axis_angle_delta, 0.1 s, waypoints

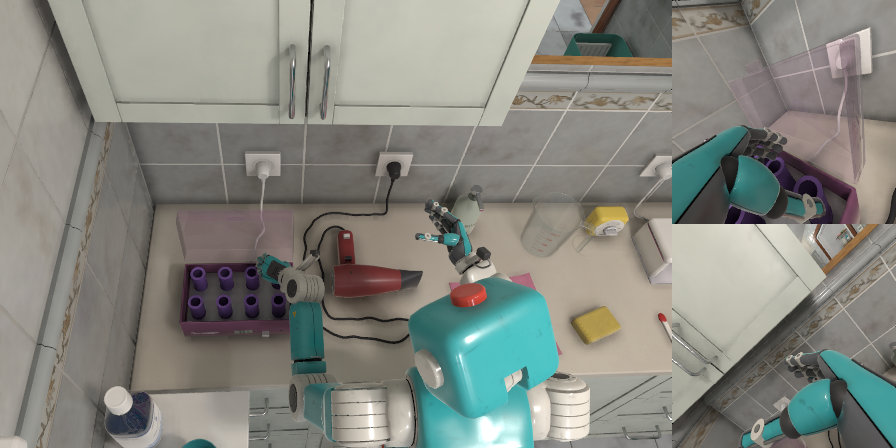R 327 24 469, 42 90 13, 91 -42 -9, 63, tips 10 -8 81, 14 69 82, 3 70 83, -8 70 80, -19 69 68. L 434 272 144, 54 -10 -83, -41 -90 -16, 55, tips 10 2 82, 14 -64 83, 3 -62 83, -8 -60 81, -20 -62 71. Camera -184 269 1232, 55 -10 -83, -6 -99 8

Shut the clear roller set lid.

right position: 0.0 0.0 0.0
left position: 0.0 0.0 5.0; rotation: 0.70 -0.04 -0.71 16.5; gripper: 5.6; thumb: 0.0 0.0 0.0; index: 0.0 -0.1 0.0; middle: 0.0 -0.1 0.0; ring: 0.0 -0.3 0.0; little: 0.2 -0.2 -0.1
